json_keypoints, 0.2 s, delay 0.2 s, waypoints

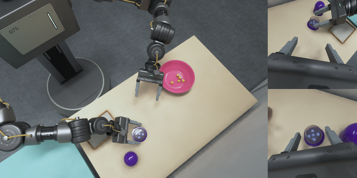R 696 94 45, 55 58 -60, 72 -69 0, 75. L 594 228 108, 51 -59 -63, -76 -65 0, 86. Base. Camera 764 10 957, -26 21 -94, 62 79 1
{"right": {"points": [629.9, 24.2, 117.4, 661.3, 126.7, 45.4, 730.5, 61.0, 45.2]}, "left": {"points": [532.8, 298.2, 183.7, 553.1, 193.0, 107.8, 634.0, 262.2, 108.3]}, "base": [0.0, 0.0, 0.000]}

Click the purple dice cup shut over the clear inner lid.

{"right": {"points": [634.0, -5.4, 150.1, 662.4, 100.2, 78.2, 737.9, 28.1, 77.9]}, "left": {"points": [533.1, 297.8, 184.0, 553.4, 192.7, 108.1, 634.3, 261.9, 108.6]}, "base": [0.1, 0.0, 0.000]}
